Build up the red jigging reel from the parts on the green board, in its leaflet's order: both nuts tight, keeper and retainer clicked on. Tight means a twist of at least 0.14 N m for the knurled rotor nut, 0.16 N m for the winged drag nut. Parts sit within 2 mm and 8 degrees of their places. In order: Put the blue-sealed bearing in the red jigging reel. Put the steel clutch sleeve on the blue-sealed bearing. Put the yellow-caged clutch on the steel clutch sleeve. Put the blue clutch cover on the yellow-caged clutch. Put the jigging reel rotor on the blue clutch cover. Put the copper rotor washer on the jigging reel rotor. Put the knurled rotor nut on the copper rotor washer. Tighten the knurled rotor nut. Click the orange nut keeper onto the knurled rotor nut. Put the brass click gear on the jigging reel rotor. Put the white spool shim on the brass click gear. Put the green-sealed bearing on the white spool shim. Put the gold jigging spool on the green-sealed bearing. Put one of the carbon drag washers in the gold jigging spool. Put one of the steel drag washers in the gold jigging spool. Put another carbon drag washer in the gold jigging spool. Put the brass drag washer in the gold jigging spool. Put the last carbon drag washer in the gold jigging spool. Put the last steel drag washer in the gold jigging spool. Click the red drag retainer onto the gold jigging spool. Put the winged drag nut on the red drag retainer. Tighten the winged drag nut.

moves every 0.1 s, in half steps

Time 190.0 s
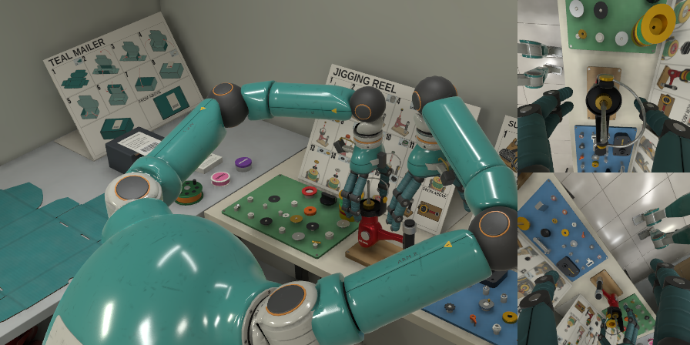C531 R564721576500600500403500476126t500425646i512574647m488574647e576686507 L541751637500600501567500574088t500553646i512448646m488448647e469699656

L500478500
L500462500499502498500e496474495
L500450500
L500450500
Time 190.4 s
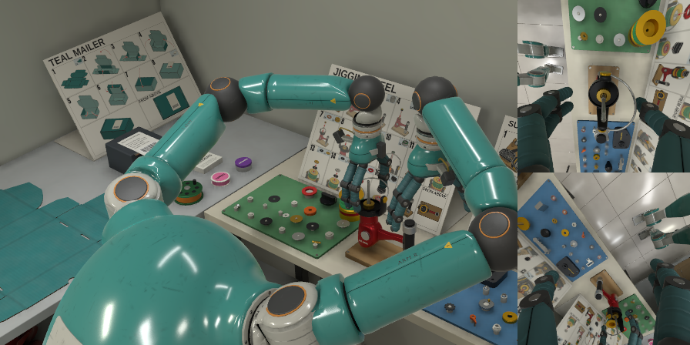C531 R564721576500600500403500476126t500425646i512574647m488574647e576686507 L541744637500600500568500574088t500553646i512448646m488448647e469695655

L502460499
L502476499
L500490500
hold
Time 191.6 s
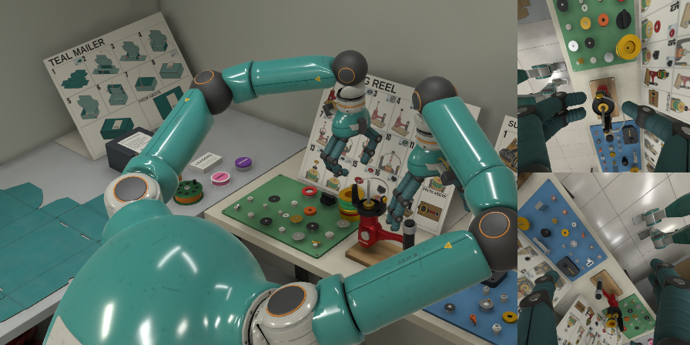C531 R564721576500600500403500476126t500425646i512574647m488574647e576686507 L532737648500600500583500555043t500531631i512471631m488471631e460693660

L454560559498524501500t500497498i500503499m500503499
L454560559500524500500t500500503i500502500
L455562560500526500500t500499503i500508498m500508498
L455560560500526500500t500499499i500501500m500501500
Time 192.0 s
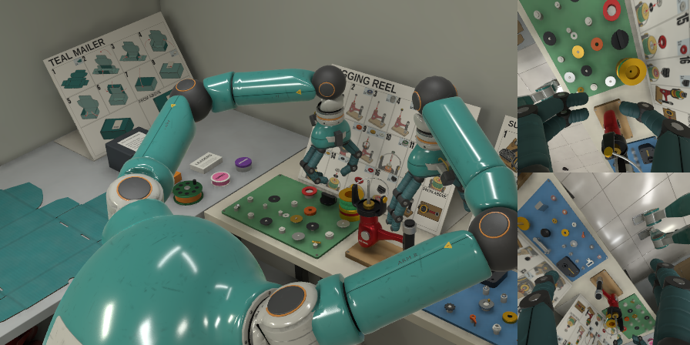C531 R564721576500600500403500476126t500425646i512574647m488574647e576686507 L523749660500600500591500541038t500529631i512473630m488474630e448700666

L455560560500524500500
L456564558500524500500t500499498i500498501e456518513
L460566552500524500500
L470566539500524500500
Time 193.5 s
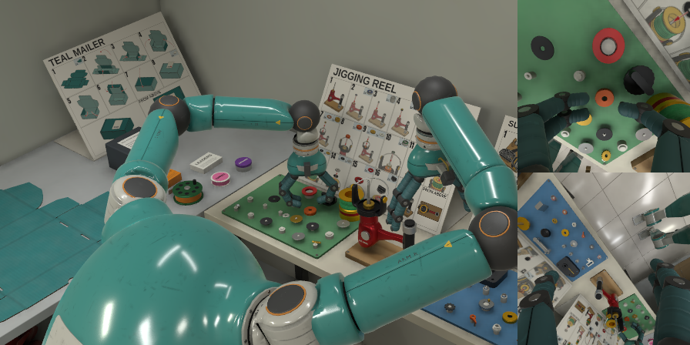C531 R564721576500600500403500476126t500425646i512574647m488574647e576686507 L509778678500600500600500500036t500527629i512474630m488474630e436711670

L502530499
L500532500
L500522500502500499500
L500512500
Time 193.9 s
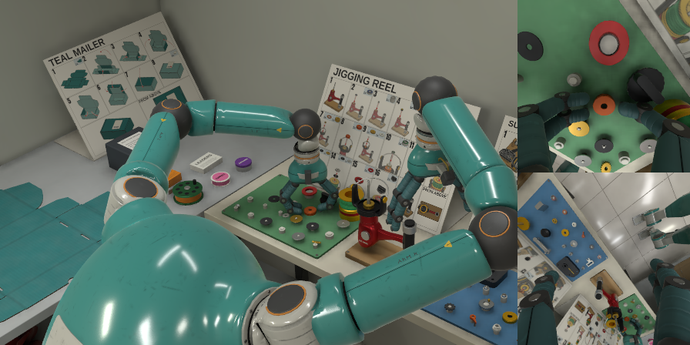C531 R564721577500600500403500476126t500425646i512574647m488574647e576686507 L509783678500600500600500500036t500527629i512474630m488474630e436713670

hold
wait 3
Lt500494500i500505500m500505500
hold
hold
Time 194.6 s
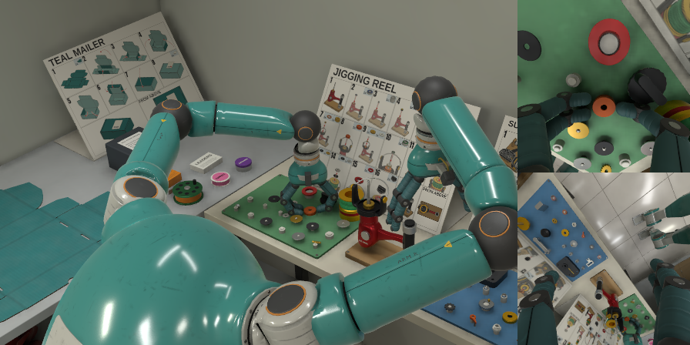C531 R564721576500600500403500476126t500425646i512574647m488574647e576686507 L509784678500600500600500500028t500523629i512477630m488477630e436713670

L500502500i500505500m500505500
Lt500499500
Lt500503500i500505500m500505500
Lt500501500i500500499m500500499
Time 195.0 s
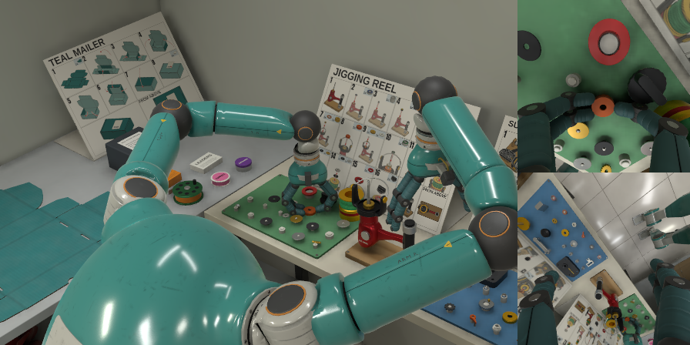C531 R564721576500600500403500476126t500425646i512574647m488574647e576686507 L509784678500600500600500500024t500523629i512482630m488482630e436713670

Lt500498498i500501499m500500499
Lt500496498
Lt500495499i500502500m500502500
hold
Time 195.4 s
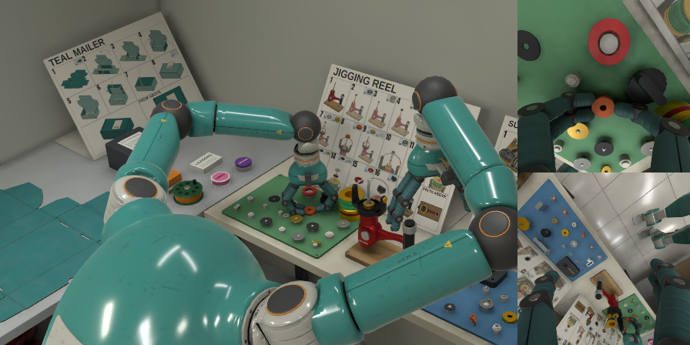C531 R564721576500600500403500476126t500425646i512574647m488574647e576686507 L509784678500600500600500500023t500521628i512481630m488481630e436714670

Li500503500m500503500
Li500504499
hold
Lm500503499
L500498500
L500490500
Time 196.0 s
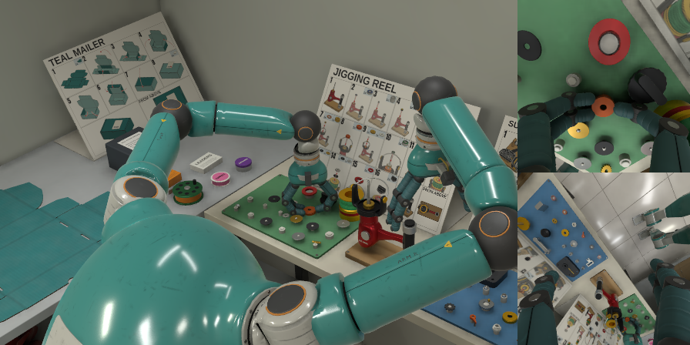C531 R564721576500600500403500476126t500425646i512574647m488574647e576686507 L509783678500600500600500500022t500521629i512481631m488481630e436713670

L502476499500494500500
L502464499500484500500
L503448497500478500500
L506428493500476500500
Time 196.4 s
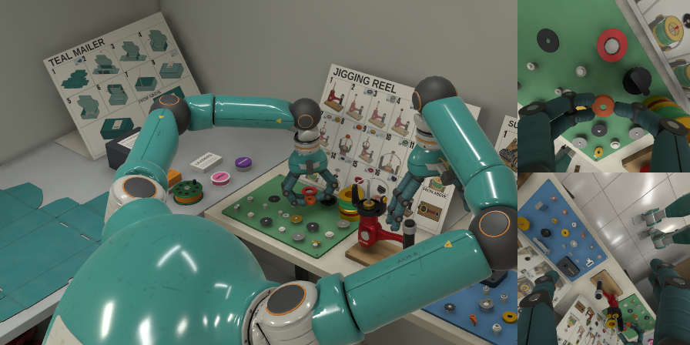C531 R564721576500600500403500476126t500425646i512574647m488574647e576686507 L510774677500600500599500512022t500521629i512481631m488482630e436710670

L511416485500476500500
Re500500500 L520410475500476500500e519460493
L529414463500476500500
L536420454501476502500
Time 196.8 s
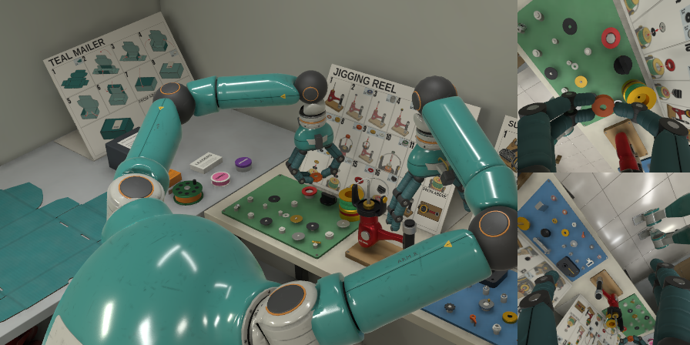C531 R564721576500600500403500476126t500425646i512574647m488574647e576685507 L515755671500600500595499530022t500521629i512481631m488482630e439702668

L543430445499476503500
L550440436500476500500
L552450430500476500500
L555456427500476500500
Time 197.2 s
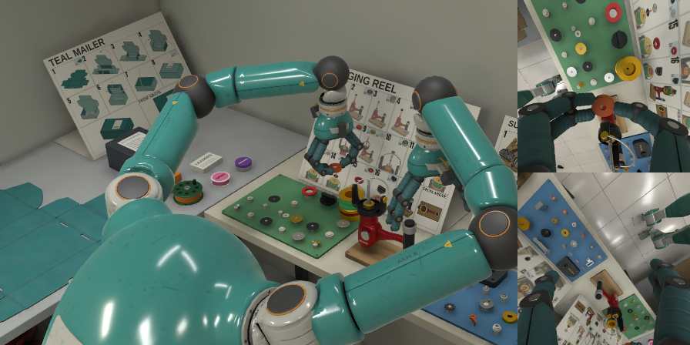C531 R564721576500600500403500476126t500425646i512574647m488574647e576686507 L526742656500600500588500547022t500521629i512481631m488482630e452697664

L557462426500476500500
L559464426500476500500e565476462
L556468429500476500500e561476459
L549472434499476498500e553476460
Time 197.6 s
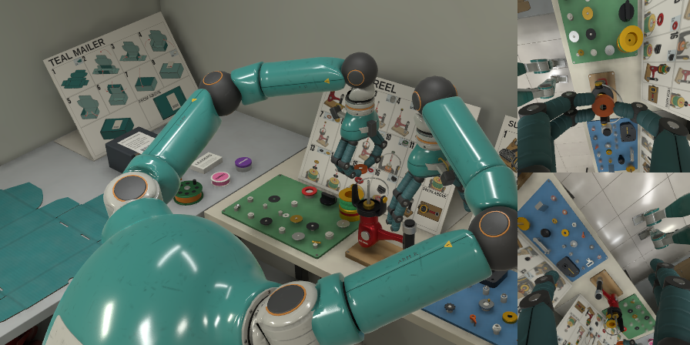C531 R564721576500600500403500476126t500425646i512574647m488574647e576686507 L539734640500600500578500563022t500521629i512481631m488482630e466692656

L538484449499476498500e542488469
L524506469500476500500e525500482
L511516485500482500500
L505510496499490498500
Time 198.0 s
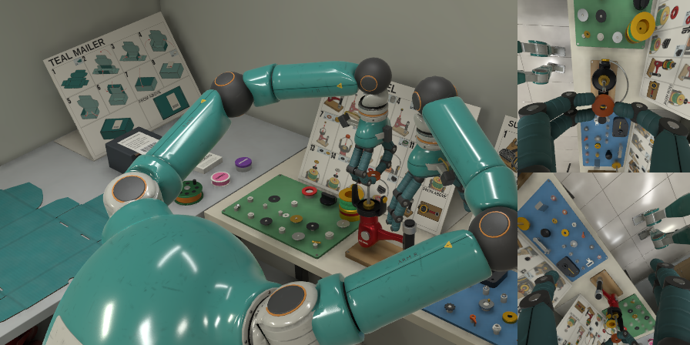C531 R564721576500600500403500476126t500425646i512574647m488574647e576686507 L543735634500600500568500573022t500521629i512481631m488482630e473691651

hold
L498500501500500500500
hold
hold
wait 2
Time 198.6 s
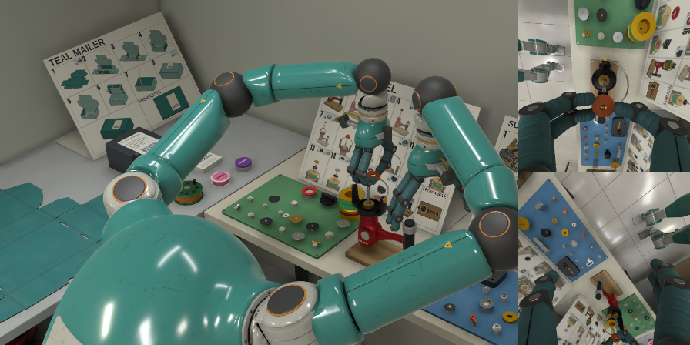C531 R564721576500600500403500476126t500425646i512574647m488574647e576686507 L543735634500600500567500574022t500521629i512481631m488482630e472691652

L493506509
L487512516
L488514513
L493514505
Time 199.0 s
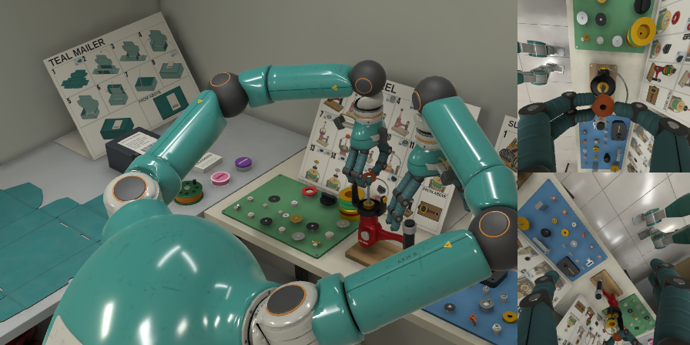C531 R564721577500600500403500476126t500425646i512574647m488574647e576686507 L541737637500600500567500574022t500521629i512481631m488482630e470692654

L498514501
L500514500
L500518500
L500520500
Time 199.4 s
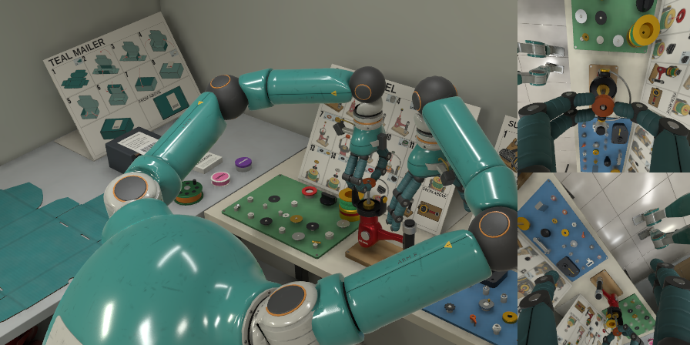C531 R564721576500600500403500476126t500425646i512574647m488574647e576686507 L541741637500600500567500574022t500521629i512481631m488482630e470694655

L500514500
hold
hold
hold
Lt500499500i500502499m500502499
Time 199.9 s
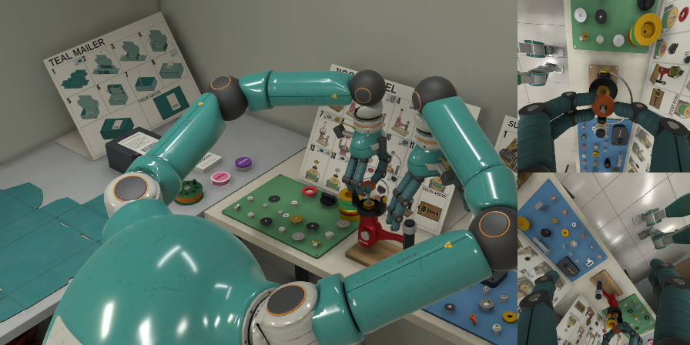C531 R564721576500600500403500476126t500425646i512574647m488574647e576686507 L541742637500600500567500574022t500521629i512481631m488482630e470694655

Lt500501500i500501500m500501500
Lt500502500i500498500m500498500
Lt500503500i500497500m500497500
Lt500503500i500495500m500495500
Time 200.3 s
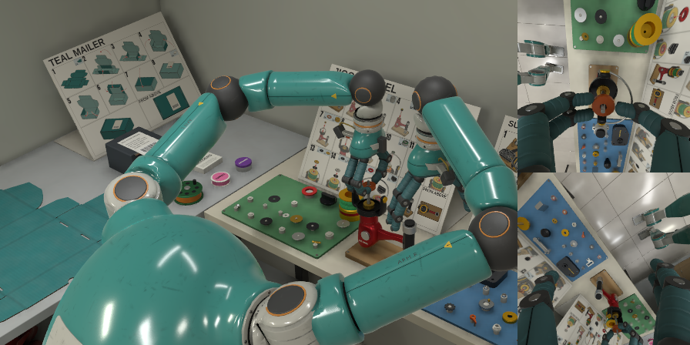C531 R564721576500600500403500476126t500425646i512574647m488574647e576686507 L541742637500600500567500574027t500524629i512479631m488480631e470694655

Lt500504500i500495500m500495500
Li500496500m500496500
Lt500501500
hold
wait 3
